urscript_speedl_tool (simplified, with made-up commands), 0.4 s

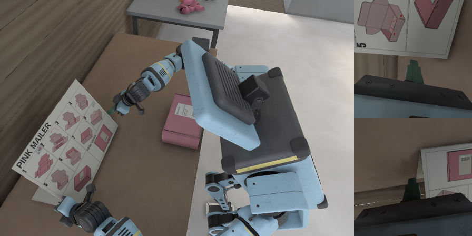R -256 917 791, -70 71 3, -5 0 -100, 0. L -360 917 331, -76 58 31, 53 82 -24, 0. Base. Camera 1762, 5 77 64, 100 -6 0

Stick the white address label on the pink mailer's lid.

right: speedl(in_tool([0.055, -0.015, -0.175, 0.00, 0.00, 0.00]), a=5)
right: rq_move(162)
left: speedl(in_tool([-0.013, 0.022, -0.183, 0.00, 0.01, -0.01]), a=5)
left: rq_move(162)
set_base([0.000, 0.000, 0.000])
